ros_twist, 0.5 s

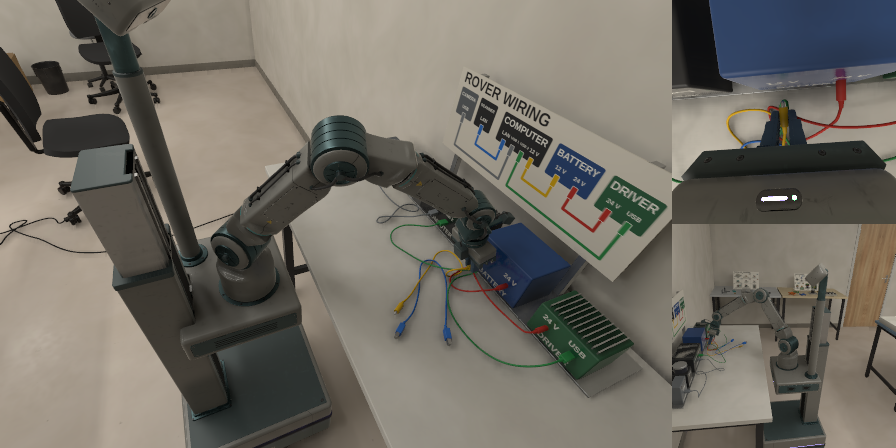R 617 -221 859, 33 -1 -94, -1 -100 0, 12. Base. Camera 21 -631 1540, 31 67 -67, 92 -38 4

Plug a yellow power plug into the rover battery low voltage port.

twist: {linear: {x: 0.049, y: -0.004, z: 0.000}, angular: {x: 0.00, y: -0.04, z: 0.00}}
gripper: {position: 0.000}
cmd_vel: {linear: {x: 0.000, y: 0.000}, angular: {z: 0.000}}
